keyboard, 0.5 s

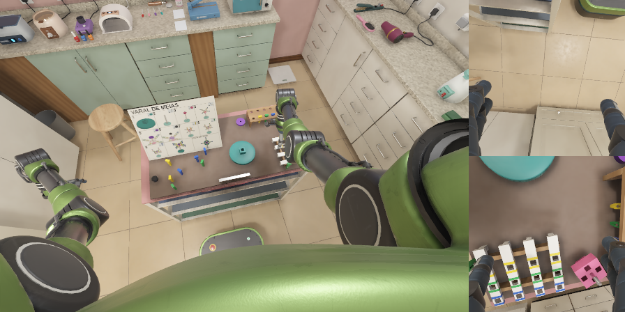R 226 883 559, -4 99 11, -15 -12 98, 126, tips 0 -75 146, 12 74 147, -12 74 147. L -664 833 205, 0 100 0, 22 0 -98, 126, tips 0 75 145, 12 -74 147, -12 -74 147. Base. Camera 1020, 0 90 44, 100 0 0

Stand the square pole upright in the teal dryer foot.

B -28 -83 16.0
